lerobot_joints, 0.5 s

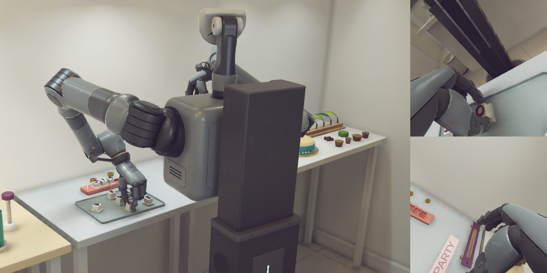R joints 34 62 -7 138 60 -105 54, 493 -227 321, 0 0 -100, 100 0 0, 96, tips 17 -13 122, 29 106 123, 6 107 125, -18 107 121. L joints 97 42 -128 87 -28 63 43, 420 77 30, 1 -1 -100, 94 33 1, 9, tips 16 -28 124, 25 -64 125, 6 -44 75, -13 -40 67. Torso joints 619. Base. Camera -1021 824 763, 78 -56 -29, -57 -82 4
{"right_j1.pos": 33.5, "right_j2.pos": 62.0, "right_j3.pos": -7.1, "right_j4.pos": 137.9, "right_j5.pos": 59.7, "right_j6.pos": -105.2, "right_j7.pos": 53.8, "right_grip.pos": 100, "right_thumb_x.pos": 16.8, "right_thumb_y.pos": -12.7, "right_thumb_z.pos": 121.9, "right_index_x.pos": 29.1, "right_index_y.pos": 105.9, "right_index_z.pos": 123.5, "right_middle_x.pos": 5.6, "right_middle_y.pos": 107.0, "right_middle_z.pos": 124.6, "right_ring_x.pos": -18.0, "right_ring_y.pos": 106.8, "right_ring_z.pos": 121.1, "left_j1.pos": 96.9, "left_j2.pos": 41.9, "left_j3.pos": -128.2, "left_j4.pos": 87.4, "left_j5.pos": -28.1, "left_j6.pos": 62.9, "left_j7.pos": 43.0, "left_grip.pos": 10, "left_thumb_x.pos": 16.2, "left_thumb_y.pos": -28.4, "left_thumb_z.pos": 123.7, "left_index_x.pos": 25.0, "left_index_y.pos": -64.2, "left_index_z.pos": 125.4, "left_middle_x.pos": 5.6, "left_middle_y.pos": -44.2, "left_middle_z.pos": 74.7, "left_ring_x.pos": -13.1, "left_ring_y.pos": -40.2, "left_ring_z.pos": 66.6, "t1.pos": 619.1, "forward.pos": 0.0, "left.pos": 0.0, "turn_left.pos": 0.0}

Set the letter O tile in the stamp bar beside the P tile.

{"right_j1.pos": 33.5, "right_j2.pos": 62.0, "right_j3.pos": -7.1, "right_j4.pos": 137.9, "right_j5.pos": 59.7, "right_j6.pos": -105.2, "right_j7.pos": 53.8, "right_grip.pos": 100, "right_thumb_x.pos": 16.8, "right_thumb_y.pos": -12.7, "right_thumb_z.pos": 121.9, "right_index_x.pos": 29.1, "right_index_y.pos": 105.9, "right_index_z.pos": 123.5, "right_middle_x.pos": 5.6, "right_middle_y.pos": 107.0, "right_middle_z.pos": 124.6, "right_ring_x.pos": -18.0, "right_ring_y.pos": 106.8, "right_ring_z.pos": 121.1, "left_j1.pos": 96.9, "left_j2.pos": 41.9, "left_j3.pos": -128.2, "left_j4.pos": 87.4, "left_j5.pos": -28.1, "left_j6.pos": 62.8, "left_j7.pos": 43.0, "left_grip.pos": 0, "left_thumb_x.pos": 19.0, "left_thumb_y.pos": -48.1, "left_thumb_z.pos": 117.1, "left_index_x.pos": 23.8, "left_index_y.pos": -43.0, "left_index_z.pos": 117.4, "left_middle_x.pos": 5.6, "left_middle_y.pos": -44.2, "left_middle_z.pos": 69.3, "left_ring_x.pos": -13.2, "left_ring_y.pos": -40.3, "left_ring_z.pos": 61.3, "t1.pos": 619.0, "forward.pos": -0.1, "left.pos": 0.0, "turn_left.pos": 0.0}
